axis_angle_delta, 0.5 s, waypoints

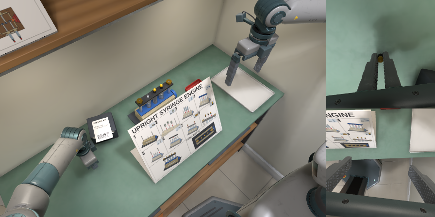R 482 -201 366, 0 0 -100, 0 -100 0, 128. L 585 433 32, -1 0 -100, 98 18 -1, 12. Base. Camera 138 333 977, 49 -27 -83, -49 -87 0

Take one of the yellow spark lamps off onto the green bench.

right position: 0.0 0.0 0.0; rotation: 0.82 -0.56 0.14 0.1
left position: 0.0 0.0 -1.8; rotation: 0.16 -0.99 -0.02 0.3; gripper: 0.0
base: 0.0 0.0 0.0
